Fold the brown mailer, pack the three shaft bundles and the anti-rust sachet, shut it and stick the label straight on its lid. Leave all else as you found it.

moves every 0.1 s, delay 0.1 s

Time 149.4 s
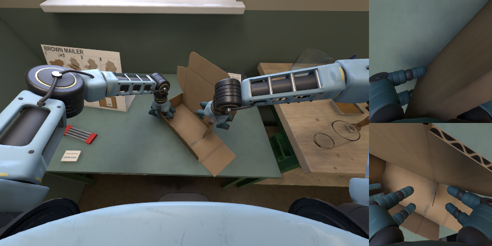C557 R527615330501594533588515454057t519464618i519536619m481536619r481463619e596537294 L469645355493600500598506481010t518513606i519487607m481488605r481512604e427554307 E500557

R498500492500494500500 L500503496499495501500
R498500491500495500500 L500503492499490501500
R498500491500495500500 L499503487499485501500t500493493i500516486m500511491
R498499490500495500500 L498503482499483501500e496492499
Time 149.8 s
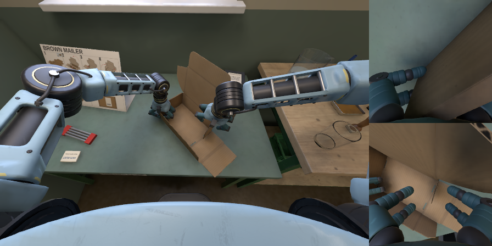C557 R526615327499594533590515460057t519464618i519536619m481536619r481463619e597537292 L469645353494600499599506487011t518513606i519487607m481488605r481511604e426553305 E500557

R497499490500495500500 L497503480499482501500e495493499
R497499490500495500500 L496503478499482501500
R497500491500495500500 L496503477499481501500
R497500492500495501500 L496503476499481501500
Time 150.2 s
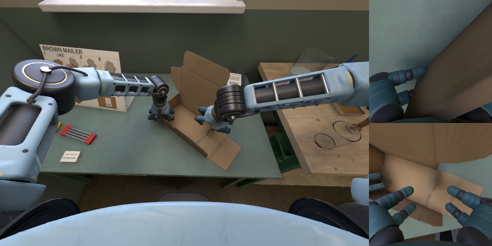C557 R525615324497594533592515465057t519464618i519536619m481536619r481463619e598537292 L469645347494600498600506506011t518513606i519487607m481488605r481511605e423550305 E500557

L496503475499481501500
R498500496 L495503474499482501500
R499500498500499500500 L495502474499482501500e489499497
L495502473499482501500e484504495
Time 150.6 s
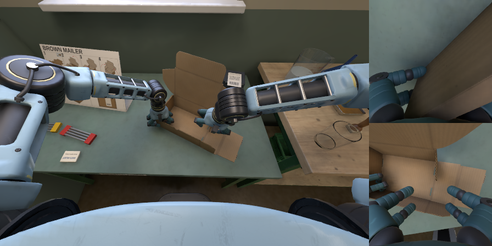C557 R525615322495594533594516469057t519464618i519536619m481536619r481463619e598537291 L468645340495600497596506526011t518513606i519487607m481488605r481511604e419548304 E500557

L496502473499482501500e485505495
L496502473499482501500e487501495
L496502473499483501500
L496502474499483501500
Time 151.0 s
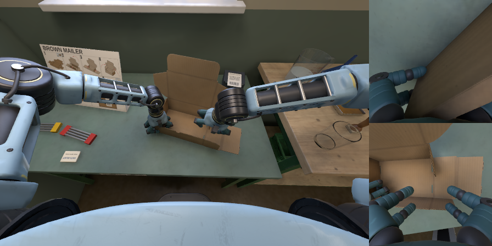C557 R525615322495594533594516469057t519464618i519536619m481536619r481463619e598537291 L467645332495600496589506544011t518513606i519487607m481488605r481511605e414548302 E500557

L496502475499485501500
L496502479499487500500e490504496
L496502481499489500500e488508495
L497502484499490500500e491509496
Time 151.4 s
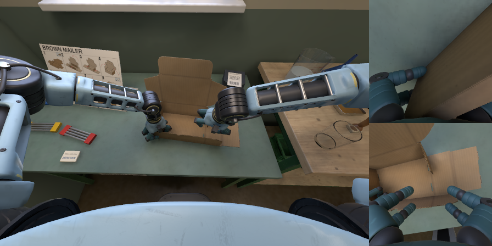C557 R525615322495594533594516469057t519464618i519536619m481536619r481463619e598537291 L466645325496600495581506558011t518514606i519487607m481488605r481511605e410547300 E500557

L498502488499493501500e493506497
hold
hold
L499502498499499500500
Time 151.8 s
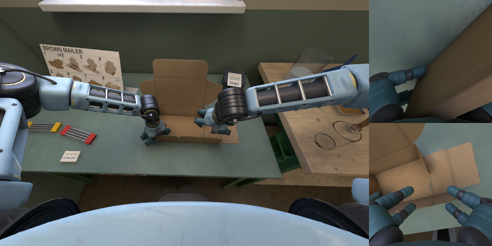C557 R525615322495594533594516469057t519464618i519536619m481536619r481463619e598537291 L465645321496600495577506563011t518514606i519487607m481488605r481511605e408549299 E500557

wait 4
R500499498
hold
hold
hold
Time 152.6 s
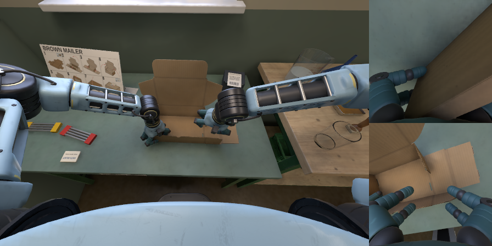C557 R525615322495594533594516469057t519464618i519536619m481536619r481463619e598537291 L465645321496600494577506563011t518514606i519487607m481488605r481511605e408549299 E500557

Lt500493494i500515488m500510492r500488491
Lt500495496i500511492m500506495r500491494
Lt500498498i500507495m500502498r500495497
Lt500499500i500505497m500500499r500497499
L499505499t500501500i500503498m500499500r500498500
L499507499i500502499m500498501r500499501
L499509499t500501501i500501499m500498501r500500501
L499512499t500501501m500498501r500501501
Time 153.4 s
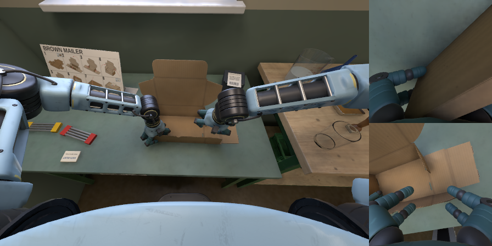C557 R525615322495594533594516469057t519464618i519536619m481536619r481463619e598537292 L465645322496600494577507564013t518515607i519486607m481485606r481511605e408549300 E500557

L499514498m500498501r500501502
R499500501 L499515498t500501501i500501500m500498501r500502502
L499515498
Li500500501
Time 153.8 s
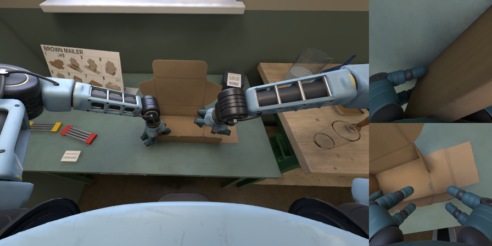C557 R525615323495594533594516469057t519464618i519536619m481536619r481463619e598537292 L465646322495600495577507564015t518516608i519486607m481483607r481512607e409550301 E500557

hold
Lm500499500
Lt500501500
hold
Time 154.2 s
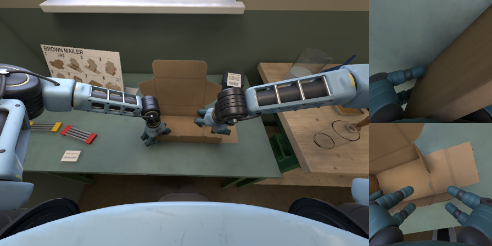C557 R525615323495594533594516469057t519464618i519536619m481536619r481463619e598537292 L465646323495600496577506564016t518517608i519485607m481483607r481513607e409550301 E500557

hold
hold
Lt500498499i500503498m500502499r500498499
Lt500496498i500507496m500505497r500495497
Lt500496497m500506496r500494496
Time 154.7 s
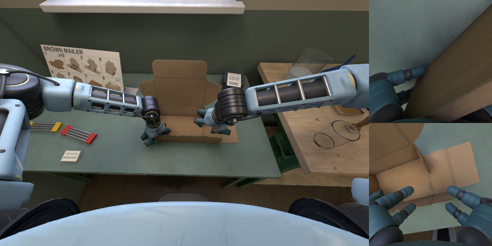C557 R525615323495594533594516469057t519464618i519536619m481536619r481463619e598537292 L465646323495600496577506564015t518516608i519485607m481483607r481512607e409550301 E500557

L498515498t500495498i500509496m500506498r500494497
hold
hold
Lm500504498
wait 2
R503502496497507501500 Lt500498499i500504498m500502499r500497499
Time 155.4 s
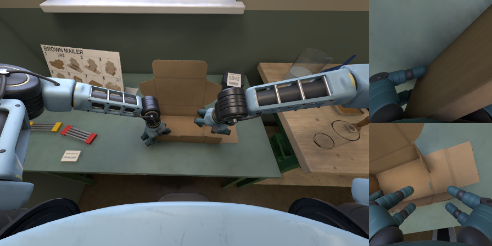C557 R525615323495594533594516469057t519464618i519536619m481536619r481463619e598537293 L465646323495600496577506564012t518514607i519486607m481487606r481510606e409550301 E500557

R507504491494514503500 L498513497t500500499i500499500m500499500r500500499
R510506486491519505500 Lt500499500i500501500m500501500r500499500
R511507485491521505500 L498512497t500499500i500501500m500501500r500499500
R511507484491522505500e511504492 L498511498t500499500m500501500r500499500
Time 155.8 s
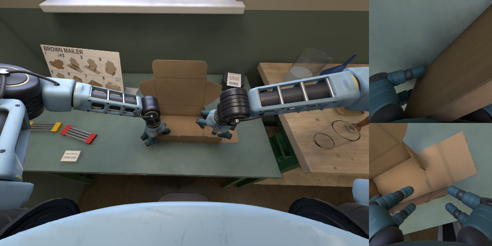C557 R528617319496596527586517452057t519464618i519537619m481536619r481463619e601539291 L465646322495600496577506564013t518514607i519485608m481486606r481510606e409549301 E500557

R510506484491522505500e510503492
R510506484490522506500
R509505484490522506500
R509506485490522505500 Li500502499m500501499
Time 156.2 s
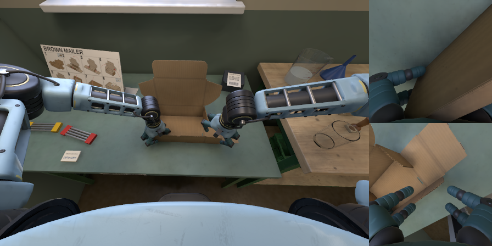C557 R531619313495598518570517431057t519464618i519537619m481536619r481463619e604541287 L465646323495600496577506564013t518514607i519485608m481486606r481511606e409550301 E500557

R508505485491522505500 Lr500499499
R508505485491522505500 Lt500499499
R507505485491522505500 Li500503499m500502499
R507505485490521505500
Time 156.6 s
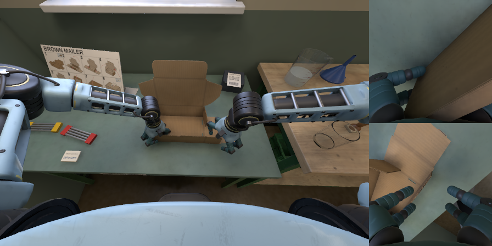C557 R534621307492599509547512413057t519464618i519537619m481536619r481463619e608543284 L465646323495600496577506564013t518514607i519485608m481486606r481511606e409550301 E500557

R506504486490521505500
R506504486490522506500 Li500503499
R506504486491522506500
R506504486491522505500 Lt500498499m500502499
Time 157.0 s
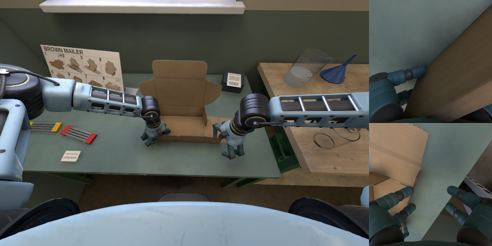C557 R536622303487599502527505404057t519464618i519537619m481536619r481463619e613546279 L465646322495600496577506564013t518515607i519485608m481486606r481511606e409550301 E500557

R505503487491522505500 Lr500498499
R505503488490522505500 Li500504499
R504505489491520505500e510503484
R503515493493515504500 Lr500498498
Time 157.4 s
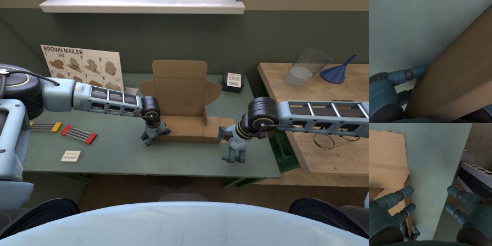C557 R538623299481598496503496400057t519464618i519537619m481536619r481463619e616548273 L465646323495600496577506564012t518514607i519486608m481486606r481511606e409550301 E500557

R501527498
R500536502 Li500504498m500503499
R499538505 Lt500498499
R499528514501500500500
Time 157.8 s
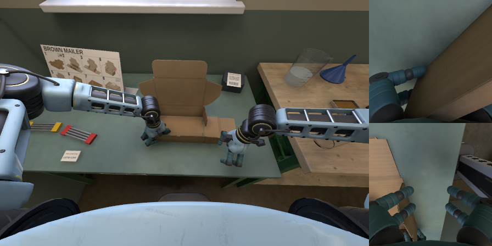C557 R539632298478597494496492400057t519464618i519537619m481537619r481463619e616551274 L465646323495600496577506564012t518514607i519486608m481486606r481511606e409549301 E500557

R499516525503500500500
R499505533505500499500 Lr500497498
R498499537507500499500e491496513
R490496539510500497500e485494520
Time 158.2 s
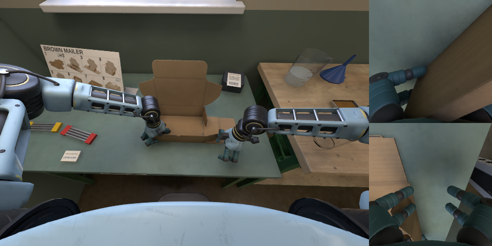C557 R539636307479598497496496400057t519464618i519537619m481537619r481464619e613552278 L465646323495600496577506564012t518514607i519486608m481487606r481511606e409550301 E500557

R480495539511500495500
R467496533511500494500 Lt500497499
R458498525510501493500 Li500505498
R452500511510501492500
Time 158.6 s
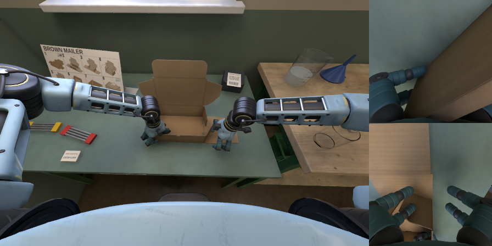C557 R531635318484598508496508400057t519464618i519537619m481537619r481464619e604550288 L465646322495600496577506564012t518514607i519486608m481487606r481511606e408549301 E500557

R450501499509501493500r500499501 Li500505497m500502498
R453501484507501495500r500498501e456503529
R460501476e465503521
R473501478502500499500 Lr500496498
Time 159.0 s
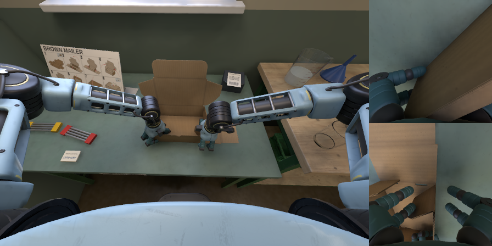C557 R516635316491598517495516401057t519464618i519537619m481537619r481462620e591551299 L465646322495600496577506564012t518514607i519486608m481486606r481510606e409549300 E500557

Lt500498498
hold
Rr500501499
Rr500502499
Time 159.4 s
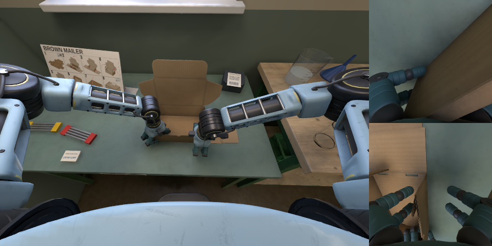C557 R513635313492598518495517402057t519464618i519537619m481537619r481462620e588551300 L465646322495600496577506564012t518514607i519486608m481486606r481510606e409549301 E500557

R499500500
Rr500502499
hold
R498501501
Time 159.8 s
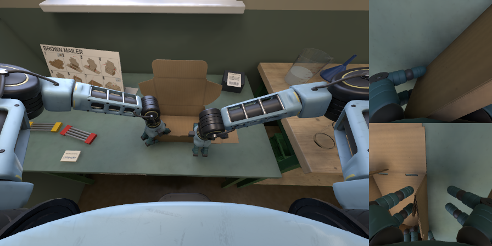C557 R513635313491598517495517402057t519464618i519537619m481537619r481463619e588551300 L465646322495600496577506564012t518514607i519486608m481486606r481510606e409549300 E500557

hold
hold
Rr500501500 Li500506496
Lr500496497
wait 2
R499485502t500508494i500492494m500492494
R500470505500498499500
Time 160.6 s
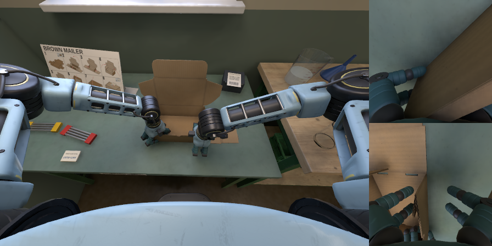C557 R513635313491598517495517402056t519464618i519536619m481536619r481463619e587551300 L465646322495600496577506564012t518514607i519486608m481486606r481510606e409549301 E500557

R502463508501492498500t500506495 Lt500497498
R503467511501486496500t500500501i500499501m500499501r500505499
R505477512502480494500t500506498i500492497m500492497r500514494 Lt500497499
R505485512502477494500t500510496i500486494m500486494r500520491
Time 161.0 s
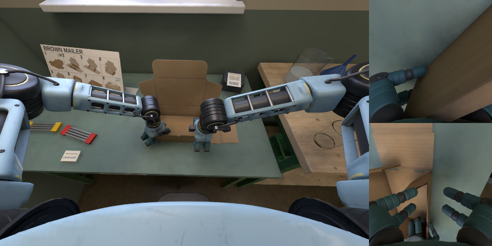C557 R514625315492598518505518402042t519471613i519529614m481529614r481466618e590545299 L465646323495600496577506564012t518514607i519486608m481486606r481510606e409549301 E500557

R506491512502476493500t500499500i500502500m500501500r500502497e499488499
R506494512502475493500t500495501i500505500m500505500r500497498 Lm500503498
R506496512502475493500
R506496512502475493500
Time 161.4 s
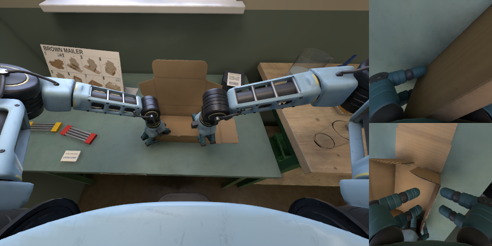C557 R516622319495598518533519407037t519473612i519526612m481526612r481474613e590542298 L465646322495600496577506564012t518514607i519486608m481486606r481510606e409549301 E500557

R506497512502476493500
R506498512502476493500
R505499512502476493500 Lt500497498
R505499512502475493500
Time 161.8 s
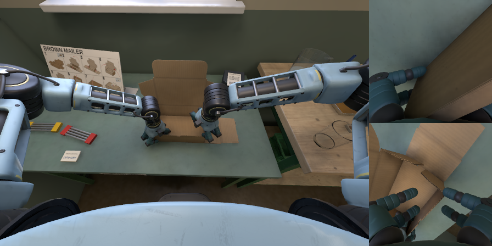C557 R518621323497598519561517422040t519472612i519528612m481528612r481473612e590541298 L465646322495600496577506564012t518514607i519486608m481486606r481510606e409549301 E500557

R505500513503475493500
R505501513503475493500
R505501514502475493500e499495500
R505501514502476493500e499495500
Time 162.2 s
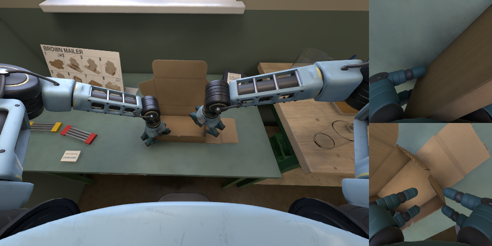C557 R520621327499598521579514440040t519472612i519528612m481528612r481473612e590540298 L465646322495600496577506564012t518514607i519486608m481486606r481510606e409549301 E500557

R505502514502476494500e498495500
R505502513502476494500
R505502514502475493500
R505502514502475493500 Li500507496r500495497
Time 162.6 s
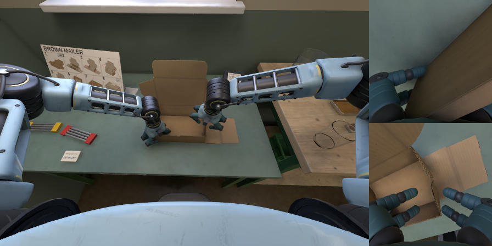C557 R522621331500597523593509464040t519472612i519528612m481528612r481473612e589539298 L465646322495600496577506564012t518514607i519486608m481486606r481510606e409549301 E500557

R504502514503475493500
R504502513503477494500
R503501510502484496500
R501501505501491497500
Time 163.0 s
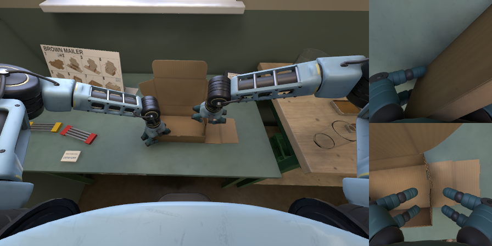C557 R524622336500597526600501493040t519472612i519528612m481528612r481473612e589538298 L465646322495600496577506564012t518514607i519486608m481486606r481510606e409549300 E500557

hold
hold
R499500501500500500500
hold
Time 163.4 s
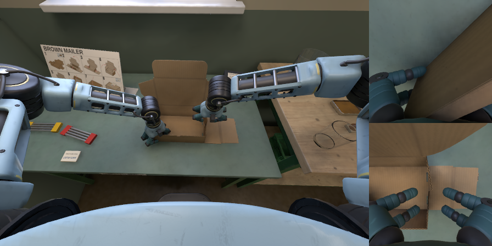C557 R524622336501597526600500496040t519472612i519528612m481528612r481473612e589538298 L465646322495600496577506564012t518514607i519486608m481486606r481510606e409549301 E500557

Lr500495496
R499507500t500503497i500497497m500497497r500502497 Lt500500501i500503499m500500502r500499501
R499518501 Lt500499500i500504498m500502500r500497500
R498529501t500503498i500497498m500497498r500502498 Lt500497499i500506497m500505499r500495499
R498535502t500504499i500496499m500496499r500504499 Lr500495498
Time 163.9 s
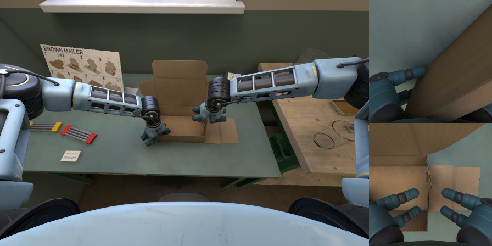C557 R524628337501597526600500496033t519475610i519525609m481525609r481475610e588541299 L465646322495600496577506564012t518514607i519486608m481487607r481510607e409549301 E500557

R497538501t500505500i500495500m500495500
R498538502t500505500m500495500r500504500
R498532501t500505500i500495500m500495500r500505500
R497520501t500505500i500495500m500495500r500505500
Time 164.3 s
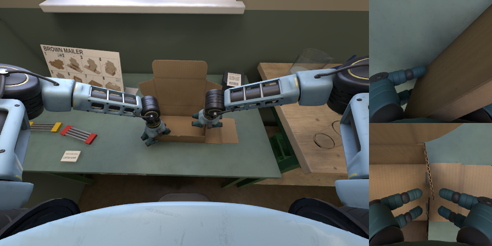C557 R524638337501597525600500496023t519481609i519520609m481520609r481479609e585547301 L465646322495600496577506564012t518514607i519486608m481487607r481510607e409549300 E500557

Rt500505500i500495500m500495500r500505500
Rt500505500i500495500m500495500r500505500
R498501500t500505500i500495500m500495500r500505500
R497500500t500505500i500495500m500495500r500505500
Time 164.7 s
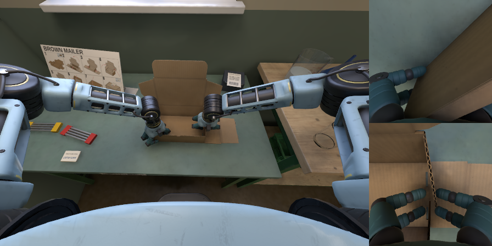C557 R523640337501597526600500496011t519487609i519514609m481514609r481485609e585548301 L465646322495600496577506564012t518514607i519486608m481487607r481510607e409549300 E500557

Rt500505500i500495500m500495500r500505500
R498500501t500505500i500495500m500495500r500505500
Rt500505500i500495500m500495500r500505500
Ri500497500m500495500r500505500
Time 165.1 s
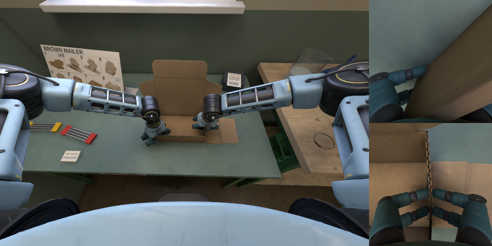C557 R523640337501597526600501496000t519493610i519509610m481508609r481491610e584549302 L465646322495600496577506564012t518514607i519486608m481487607r481510607e409549300 E500557

R499501501t500501499i500499499m500499499r500501499
R499503501t500502497i500496496m500497497r500503497e498499501
R499505501t500504496i500493494m500495495r500506495e498500501 L498512497
R499506500t500505496i500492494m500493494r500507494e498501501 L498513497
R500507500t500504497m500494495r500506495e497502501 L498514497
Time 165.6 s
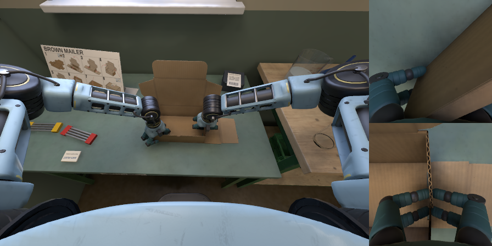C557 R523642337500597526600501496000t519494608i519508608m481507608r481492608e584549302 L465647323495600496577506564012t518514607i519486608m481487607r481510607e409550301 E500557

R500508500t500504498i500493496m500494496r500506496 L498515497
Rm500495497 L498516497
Ri500494497
hold
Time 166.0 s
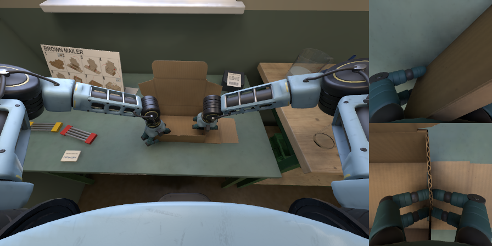C557 R523641338500596526600501496000t519494608i519508608m481506607r481493608e583548303 L465646323496600496577506564012t518514607i519486608m481487607r481510606e409550301 E500557

hold
hold
hold
Lt500499499i500503498m500502499r500498499
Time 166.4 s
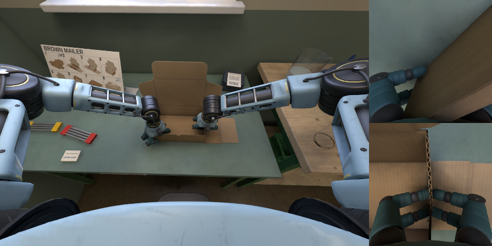C557 R523642338500596526600501496000t519494608i519508608m481507607r481493608e583548303 L465646323496600496576506564012t518514607i519486608m481488607r481510606e409550301 E500557

Lt500499500i500500501m500499500r500500501
Lt500502500i500498500m500498500r500502500
Lt500504500i500496500m500496500r500504500
hold
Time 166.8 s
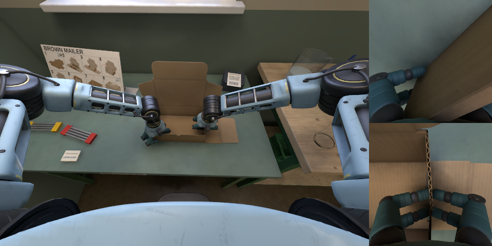C557 R523642338500596526600501496000t519494608i519508608m481507608r481493608e583548302 L465646323495600496577506564015t518515607i519484608m481486607r481511606e409550301 E500557

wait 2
Lm500499501r500503501
L498514498t500501501i500499501m500498502r500504502
Lr500504502
Lt500501501m500498501r500503502
Li500499501
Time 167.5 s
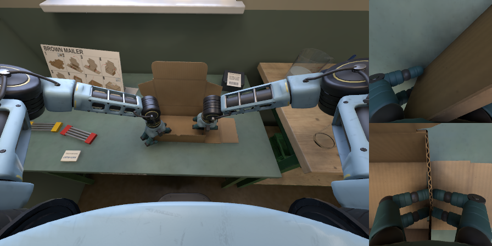C557 R523642338500596527600501496000t519494608i519508608m481507608r481493608e583548303 L465646323495600496577506564022t518519609i519481609m481481609r481519609e409550301 E500557

Lm500499501
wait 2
Rt500502500i500497499m500497499r500503499
R499503501t500501500i500501500m500500499r500501500
R499502501t500498500i500502500m500502500r500498500 Lr500501500
R500501501t500495500i500504500m500504500r500496500
R500500501t500488500i500510500m500511500r500489500
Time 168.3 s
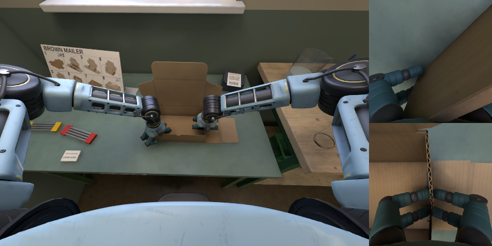C557 R523642338501597526600501496003t519492608i519511608m481509608r481490608e583548302 L465646323495600496577506564022t518519609i519481609m481481609r481519609e409550301 E500557

R500497500t500486501i500513501m500513501r500487501
R500486500499500500500t500491501i500507501m500509501r500491501
R500474499498500500500
R501464499r500499500
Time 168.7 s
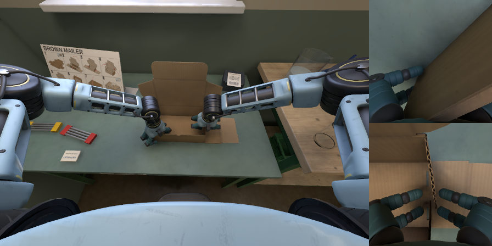C557 R523637337500597525600501496025t519480609i519521609m481520609r481479609e584546302 L465646323495600496577506564022t518519609i519481609m481481609r481520609e409550301 E500557

R501460498498500500500
R502459499498501500500
R502461499497500500500
R501472499
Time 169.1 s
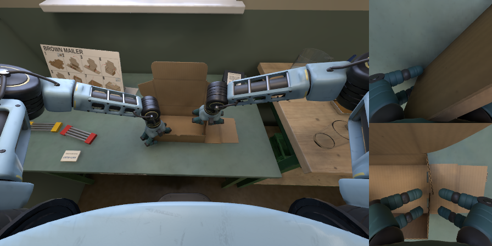C557 R524625337500597524600501496025t519480609i519520609m481520609r481479609e588540299 L465646323495600496577506564022t518519609i519481609m481481609r481520609e409550301 E500557

hold
hold
R499499501
hold
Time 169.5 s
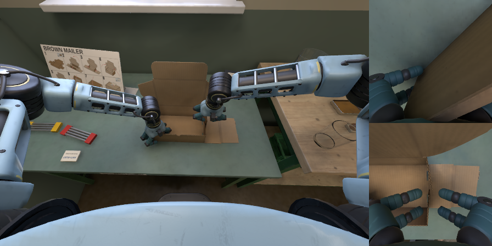C557 R524621336500597522600501496025t519480609i519520609m481520609r481479609e589538298 L465646323495600496577506564022t518519609i519481609m481481609r481520609e409550301 E500557

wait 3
R499501501
hold
hold
R507501500499500503500 Lt500509504i500491504m500491503r500509504
R515501500497500506500 L498511498t500521515i500478518m500477518r500522518
R522501499496499509500 L498496498t500526521i500472521m500472521r500527521
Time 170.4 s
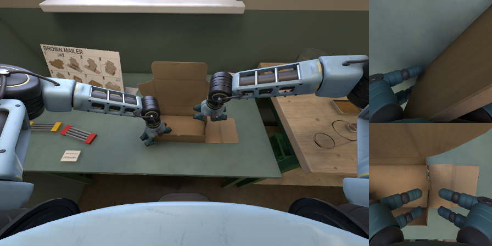C557 R526621336498598521600503496025t519480609i519520609m481520609r481479609e592539297 L465646323496600496577506564035t518524612i519472616m481472616r481524613e409550301 E500557

R525500499496499510500 L498479498t501524519r500527519
R525501500496499510500 L499467499t500527514i500488507m500488507r500530514
R526501501495499510500e528505477 L502458502497499501500t499525505i500495502m500495502r500526504e495478496
R527501499496499510500e526505477 L508452505499494501500t499511501r500507501
